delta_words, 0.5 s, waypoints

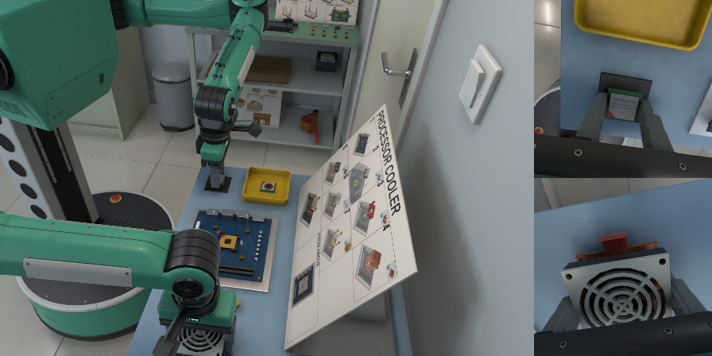R -83 648 326, 0 100 -1, -99 0 12, 82. L -96 650 747, 0 100 0, -13 -1 -99, 37. Camera 675, 3 66 76, 100 -4 0

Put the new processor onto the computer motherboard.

R up 1 tipaway 0 close 12 L right 2 up 52 near 10 tipaway 0 close 6
